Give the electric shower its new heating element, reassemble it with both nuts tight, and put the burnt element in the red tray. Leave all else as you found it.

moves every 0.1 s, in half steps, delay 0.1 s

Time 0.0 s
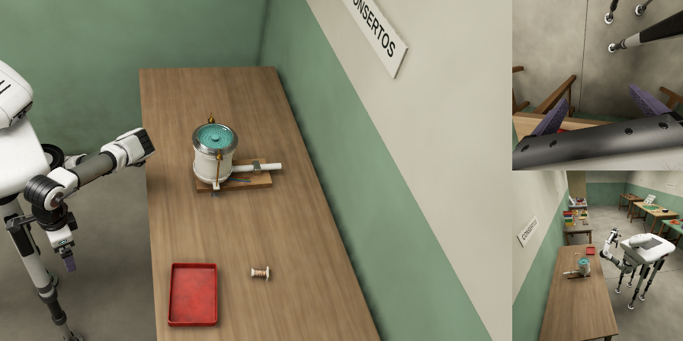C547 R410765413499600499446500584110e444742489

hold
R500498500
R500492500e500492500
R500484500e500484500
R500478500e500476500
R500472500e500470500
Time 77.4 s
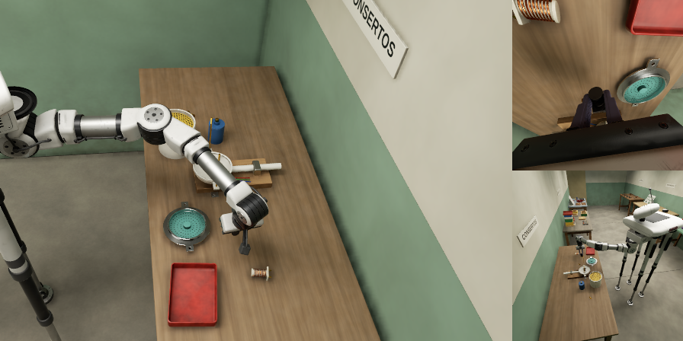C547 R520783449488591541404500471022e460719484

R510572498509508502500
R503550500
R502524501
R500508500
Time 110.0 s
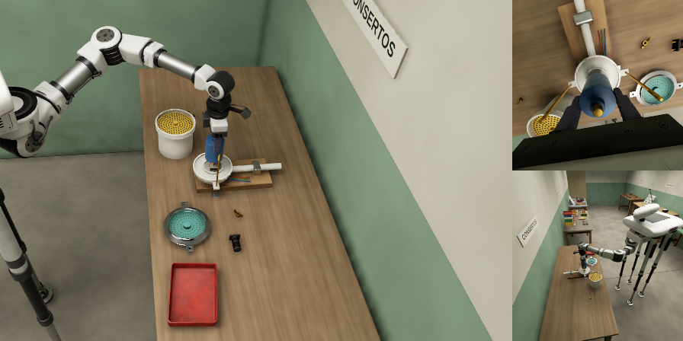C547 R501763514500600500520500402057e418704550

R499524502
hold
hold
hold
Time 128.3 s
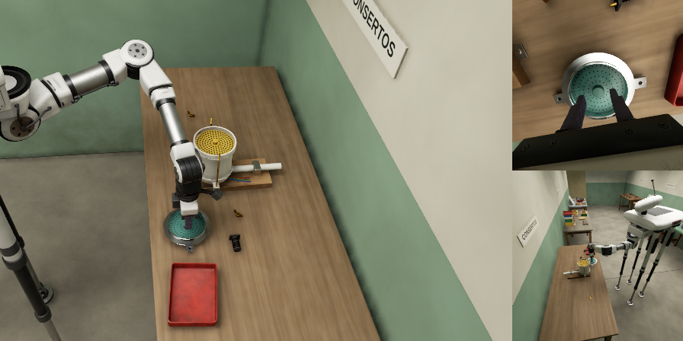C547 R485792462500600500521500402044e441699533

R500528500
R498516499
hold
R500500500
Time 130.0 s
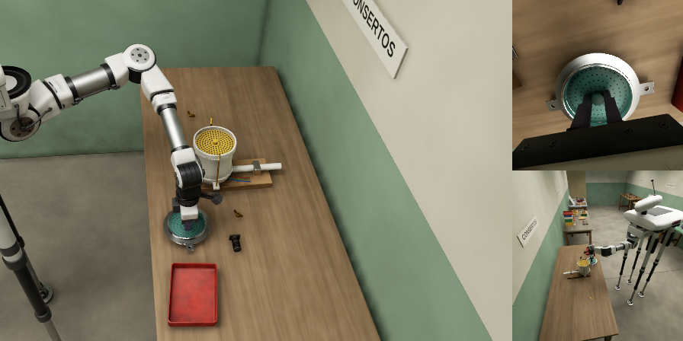C547 R485794461500600500521500402022e441700533

R500430503
R500416506500498500500
R501410508
R500408513
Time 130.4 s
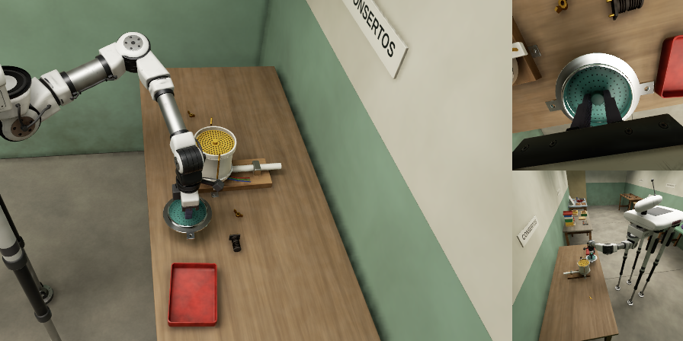C547 R485780462500600500522500402022e439694534

R501408517
R502410523
R504412529e472488524
R505416538e468494528
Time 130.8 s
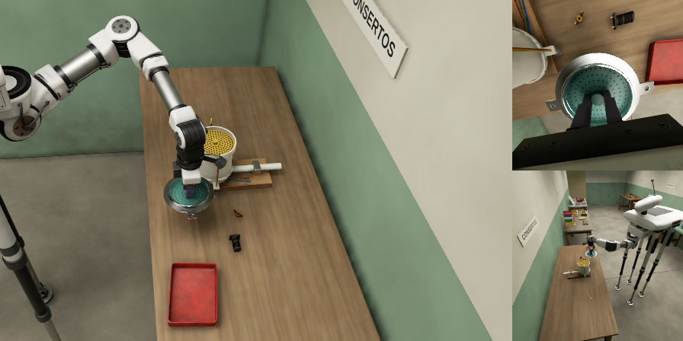C547 R485758467500600500521500402022e431683538

R504424548e465488526
R506432558e467502530
R507442563e470516532
R508458575
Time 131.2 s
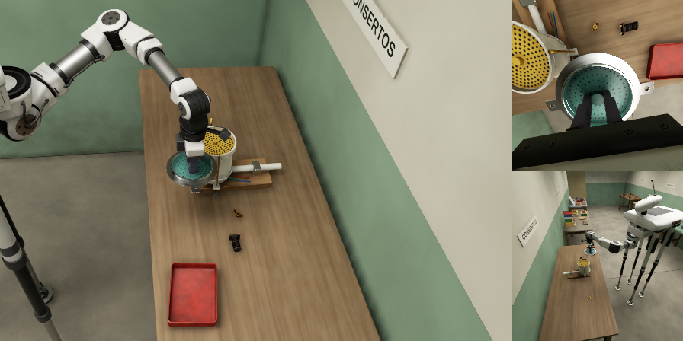C547 R486744477500600500521500402022e426683543

R507470582
R508478587
R509484589501498498500
R509496583
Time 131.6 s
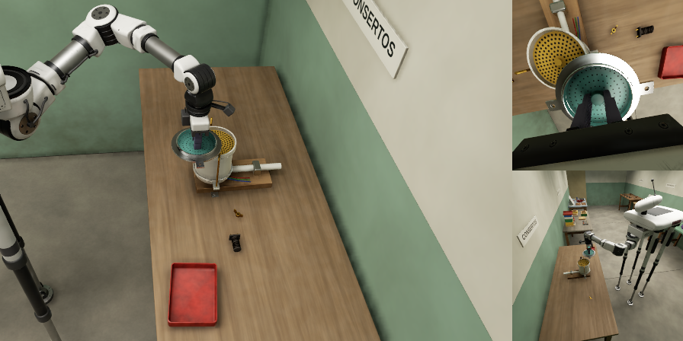C547 R488738495500600500522500402022e417684550

R507506576
R505518559
R504526542
R502528523
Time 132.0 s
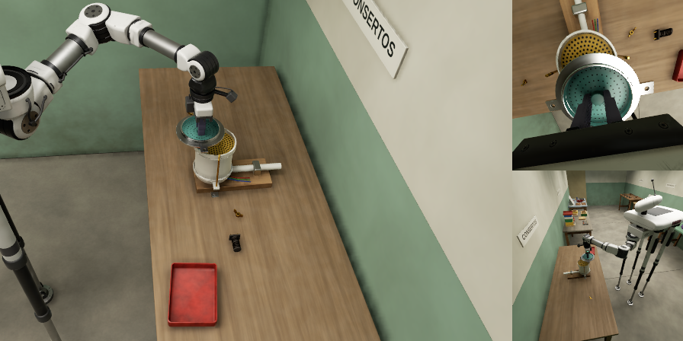C547 R489740510501600500522500403022e411686554

R501524511
R500514503
hold
hold
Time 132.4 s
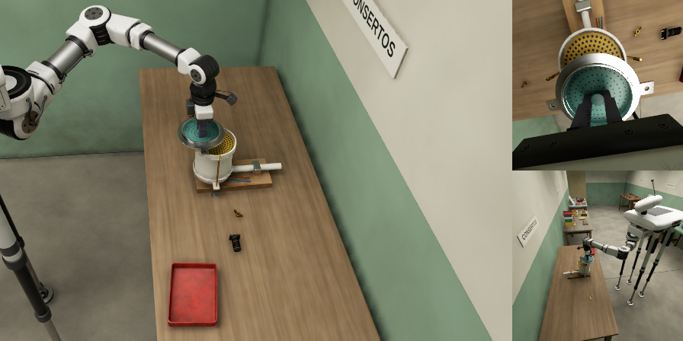C547 R490745512501600500522500403022e410689555

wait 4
R513502503
R529504506502500501500
R539506509
R540504508
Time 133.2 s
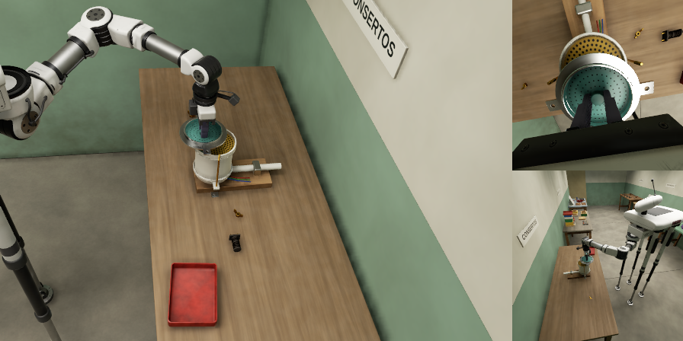C547 R492746513500600501522501403022e412689554

R536504507
R529504506
R516502503
hold
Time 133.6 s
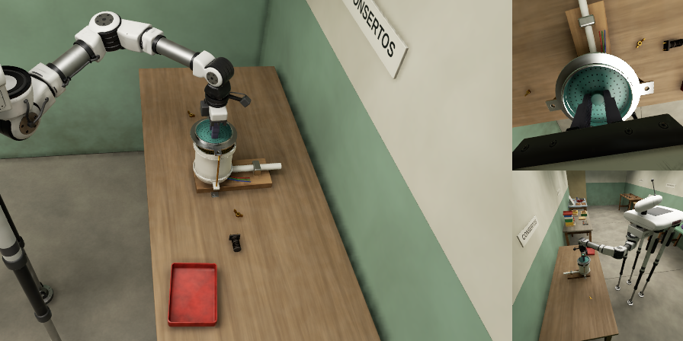C547 R500747514500600501522501403022e418690551

hold
hold
hold
R502498501
R502500501
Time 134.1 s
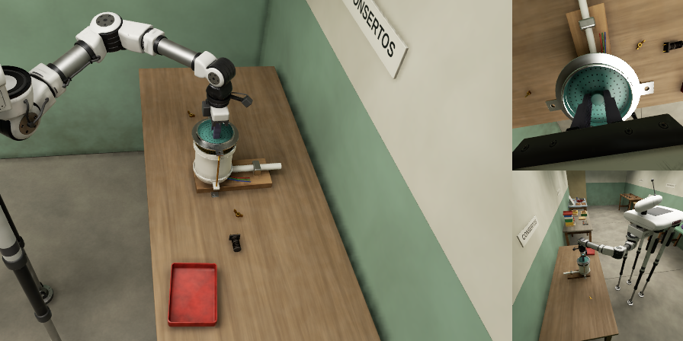C547 R501747514500600501522501403022e418690551

R502504501
R500508500
R500508500
R500506500
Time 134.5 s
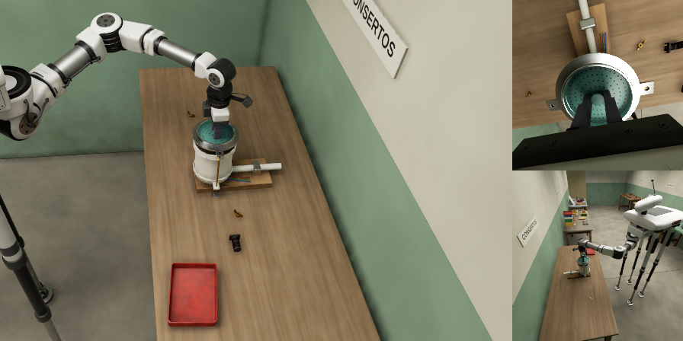C547 R501748514500600501522501403022e418691551

R500506500
R500506500
R499506502
R499508502
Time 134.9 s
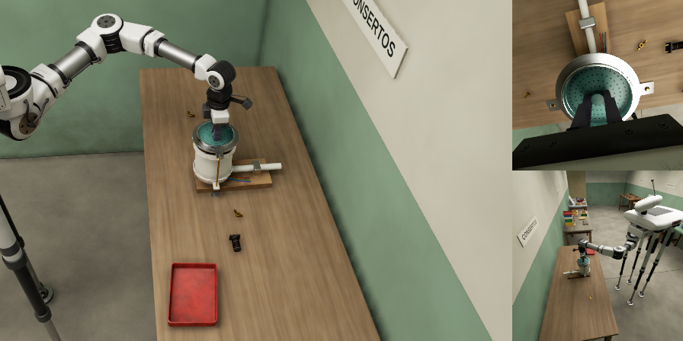C547 R501750515500600501522501403022e419692551

R500508500
R500510500
R500510500
R498510499
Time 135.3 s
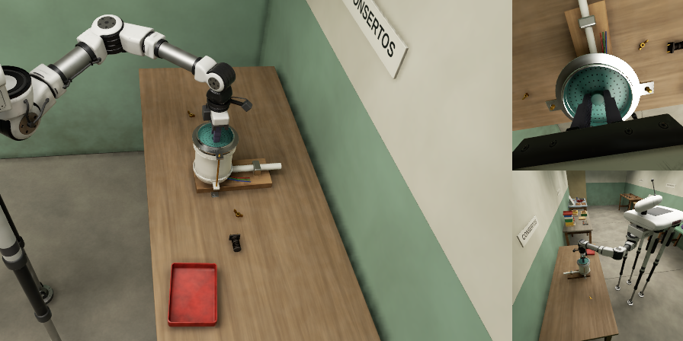C547 R501752515500600501522501403022e419693552

R498506499
R500498500
hold
hold
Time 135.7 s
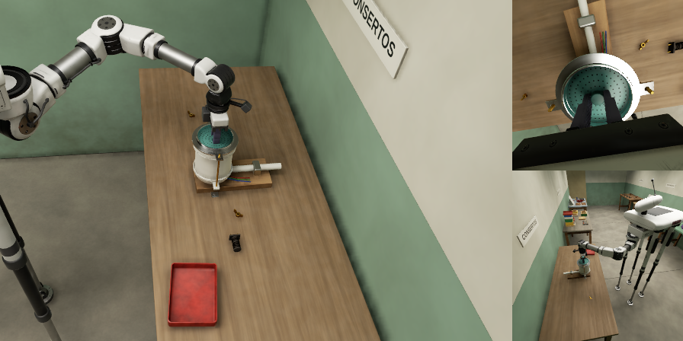C547 R501753515500600501522501403022e418693552

hold
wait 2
R500498500500500500522
R500500500
hold
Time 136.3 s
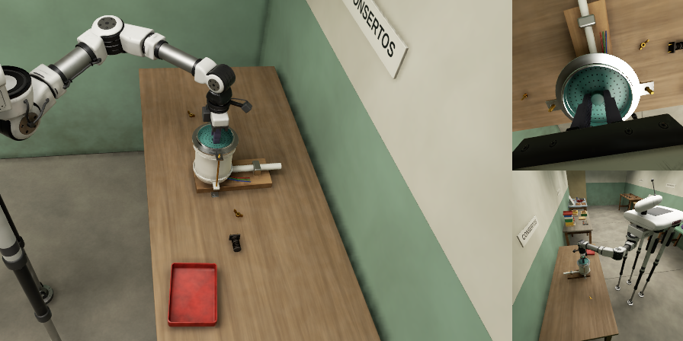C547 R501753515500600501522501403023e419693552

hold
hold
hold
R500476500
R503452497500500500484
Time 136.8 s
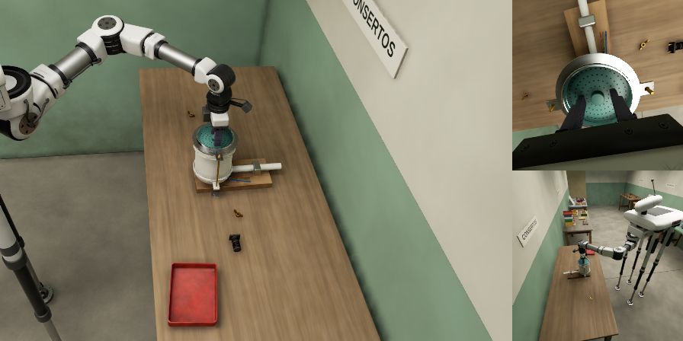C547 R501753515500600501522501403044e419693552

R510442482500504500500
R521450465500512500500
R537472440500524500500
R551494420500532500500
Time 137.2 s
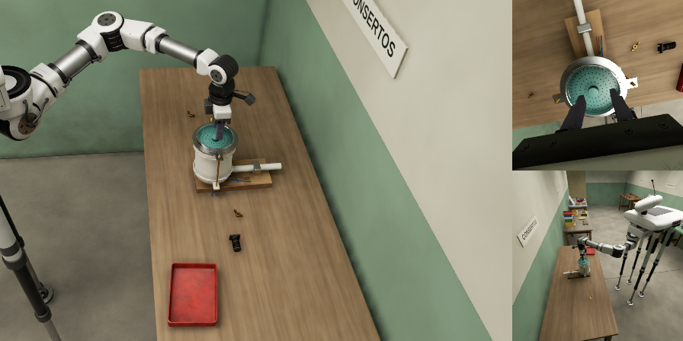C547 R504741510500600501516501401044e424688546

R556516409500538500500
R555534410500540500500
R550554419498540499500
R545572431498540499500
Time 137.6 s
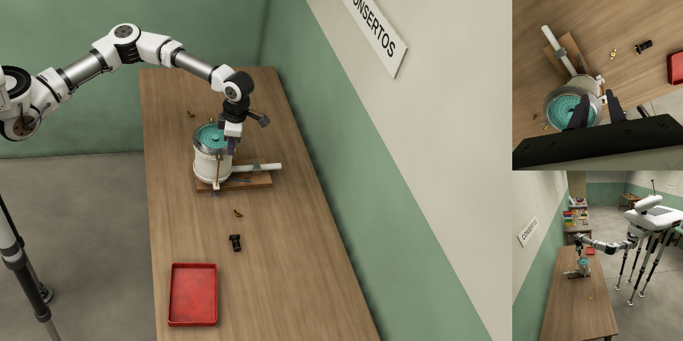C547 R514744493500600501492501400028e435691537

R534590447498540499500
R526598459498540499500
R519604471500540500500
R512608479500540500500
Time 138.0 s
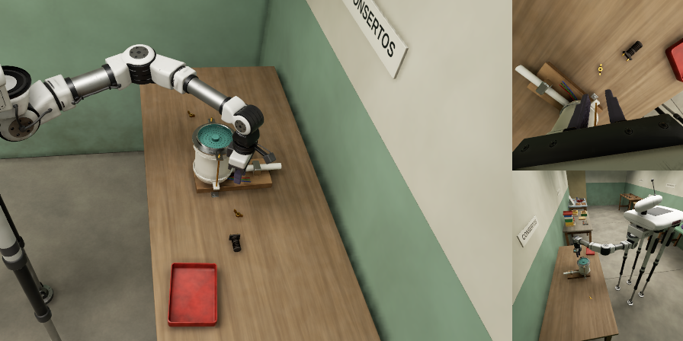C547 R522762481500600500463500407028e445701528

R507608488498534499500
R504602493500526497500
R501580496501514498500
R501554498500506500500
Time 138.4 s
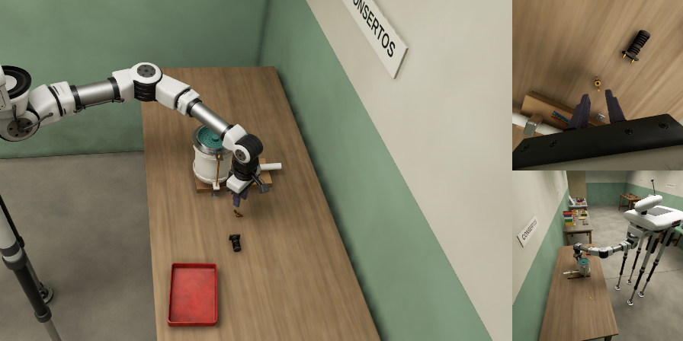C547 R524785478500600500441500419028e448713525

R502528501
R500508500
hold
hold
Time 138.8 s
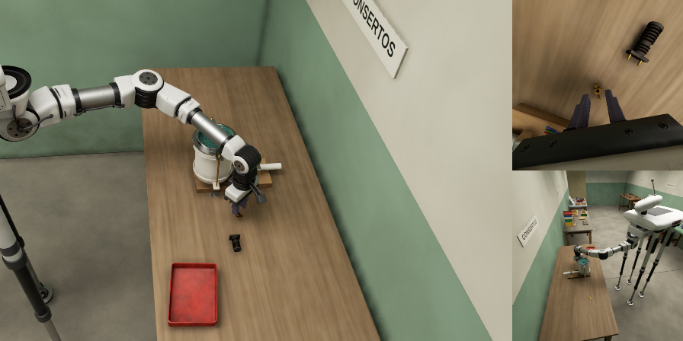C547 R524793477500600500439500421028e448717524

hold
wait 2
R500518500
R499534502502498501500
R499538502
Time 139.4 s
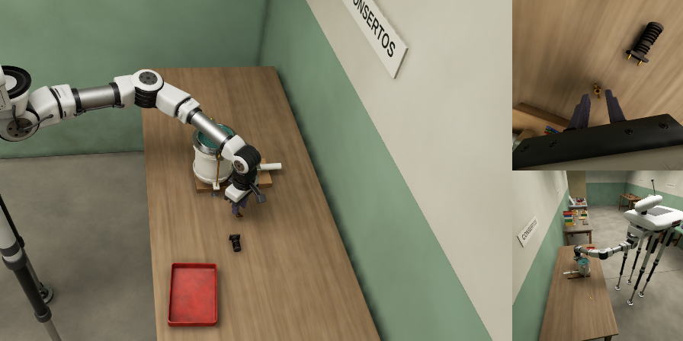C547 R524794477500600500439500421028e448718524

R502528501
R500516500
hold
hold
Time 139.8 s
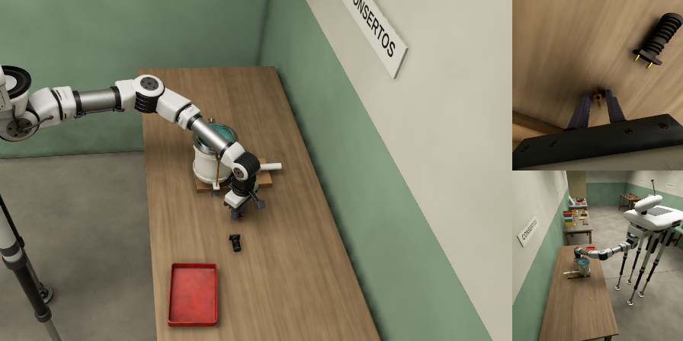C547 R524800477500600500440500420028e448721523

R500500500500500500472
hold
hold
hold
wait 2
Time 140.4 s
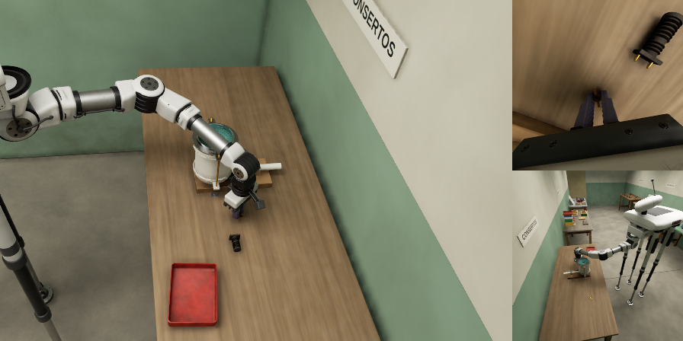C547 R524800477500600500440500420014e448721523

hold
hold
R500474500500498500500
R500446500500490500500
R499416502498468499500
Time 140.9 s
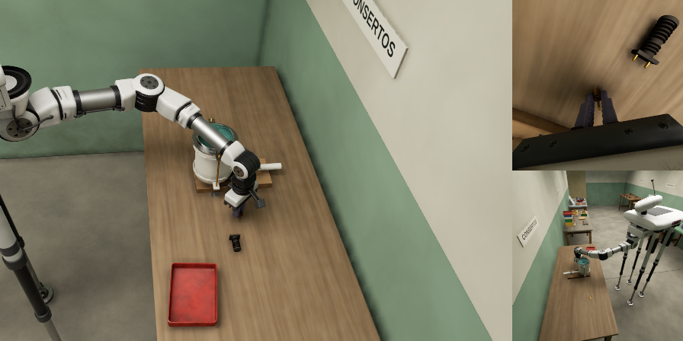C547 R524797477500600500441500419014e448720523

R497398503498446499500
R495388503500432500500
R492388506500426500500
R489390509500422500500
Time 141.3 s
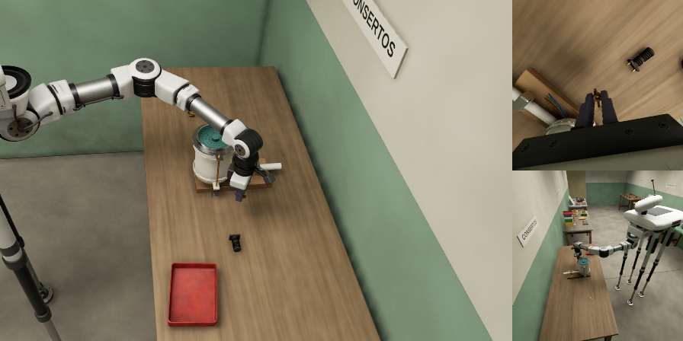C547 R523772478501600500484500401014e446706527

R486390514500422500500
R476392519500422500500
R467400527500422500500
R454420540499426502500e457456539
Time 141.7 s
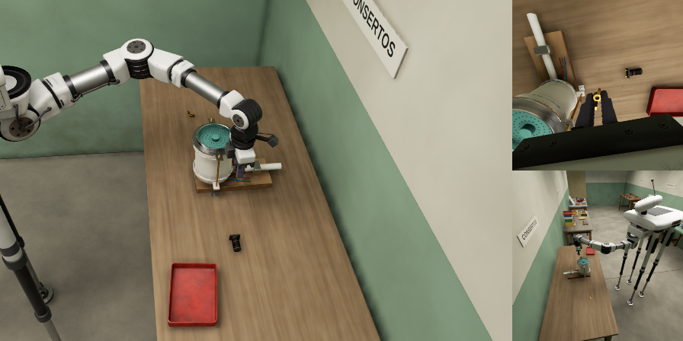C547 R518749482501600500541500409013e441692531

R442444551499432502500
R442474551500448500500
R450498544500466500500
R470518527499484502500
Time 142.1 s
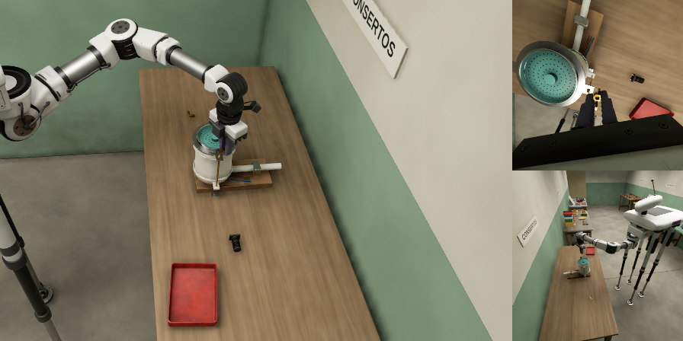C547 R507741492501600500571499430013e432687539

R488530511
R497524503
R500510500
hold
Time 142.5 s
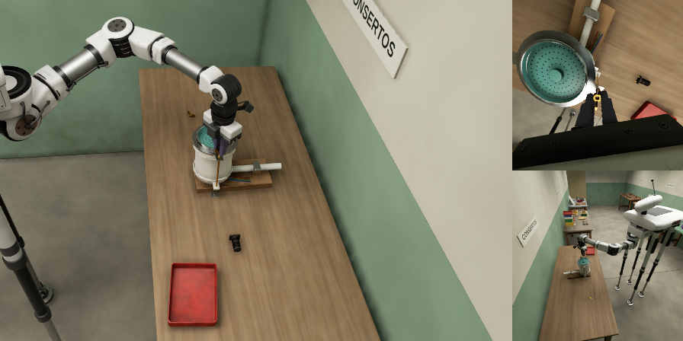C547 R505746494500600499574499433013e428688543

hold
R500500500
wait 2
R500500500
R501504498
R500506497
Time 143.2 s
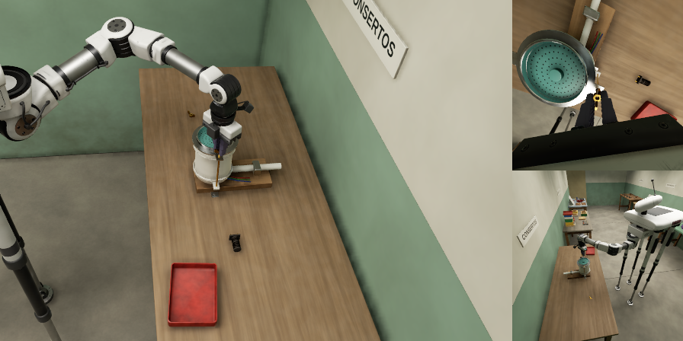C547 R505746494500600500574499433013e428688543

R498510499
R500510500
R502512501500498500500
R500512500
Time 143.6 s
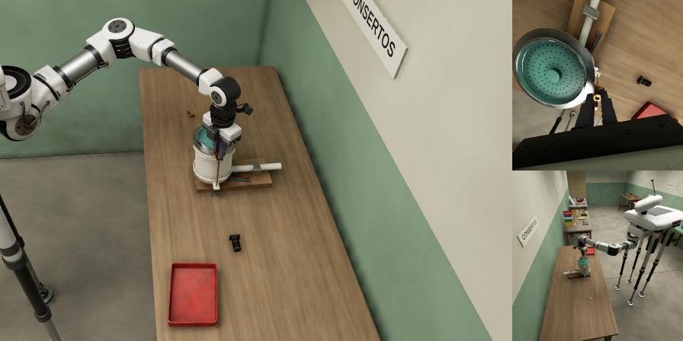C547 R505748494500600500574499433013e429689543

R500514500
R500510500
R500510500
R498508499
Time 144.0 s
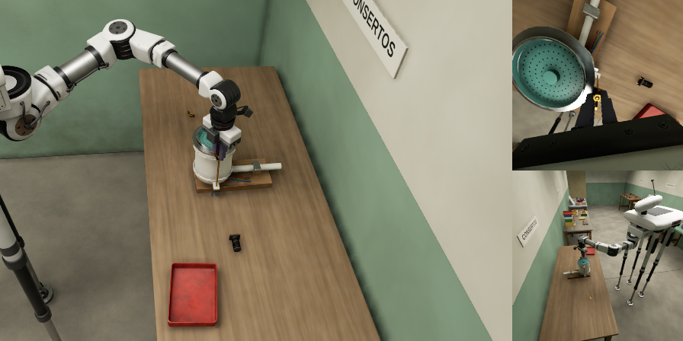C547 R505750494500600500574499433013e429690543

hold
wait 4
R500506497500546500500
R500506497500594500500
R500506497500614500500
